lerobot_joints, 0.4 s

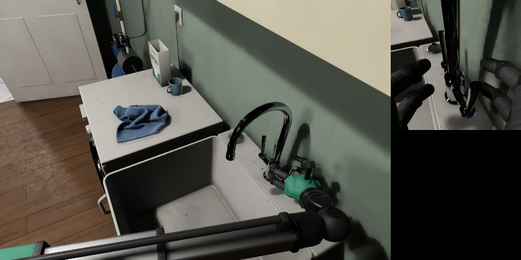R joints 107 212 247 71 -87 1, -4 -979 991, 89 -33 -32, -35 -94 0, 59, tips 18 -38 147, 18 37 147, -18 37 147, -18 -37 147. Torso joints 741. Camera -335 -511 1617, 66 -32 -68, -44 -90 -1
{"j1.pos": 106.9, "j2.pos": 211.7, "j3.pos": 247.0, "j4.pos": 71.0, "j5.pos": -86.8, "j6.pos": 1.2, "grip.pos": 47, "thumb_x.pos": 18.4, "thumb_y.pos": -37.6, "thumb_z.pos": 146.6, "index_x.pos": 18.4, "index_y.pos": 37.5, "index_z.pos": 146.7, "middle_x.pos": -18.4, "middle_y.pos": 37.5, "middle_z.pos": 146.7, "ring_x.pos": -18.4, "ring_y.pos": -37.5, "ring_z.pos": 146.7, "t1.pos": 740.7}

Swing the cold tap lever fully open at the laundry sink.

{"j1.pos": 106.7, "j2.pos": 201.8, "j3.pos": 236.9, "j4.pos": 71.3, "j5.pos": -86.6, "j6.pos": 1.2, "grip.pos": 47, "thumb_x.pos": 18.4, "thumb_y.pos": -37.2, "thumb_z.pos": 146.6, "index_x.pos": 18.4, "index_y.pos": 38.1, "index_z.pos": 146.7, "middle_x.pos": -18.4, "middle_y.pos": 38.1, "middle_z.pos": 146.7, "ring_x.pos": -18.4, "ring_y.pos": -38.1, "ring_z.pos": 146.7, "t1.pos": 740.7}
